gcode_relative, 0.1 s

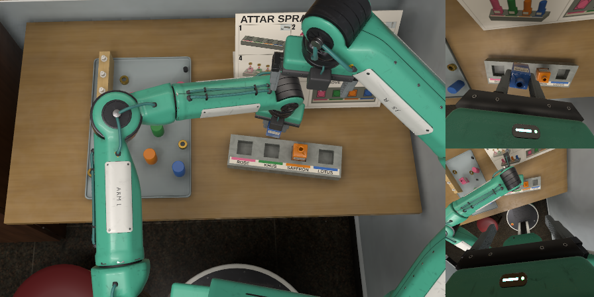R 490 -47 561, 0 1 -100, 0 -100 -1, 110. L 584 -25 129, 0 1 -100, -13 -99 0, 38. Base. Camera 101 60 1344, 32 3 -95, 11 -99 0

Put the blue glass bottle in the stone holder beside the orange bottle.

T2 G91 G1 X-7.2 Y-26.3 Z-0.6 A0.1 B0.1 C1.3 S25.9
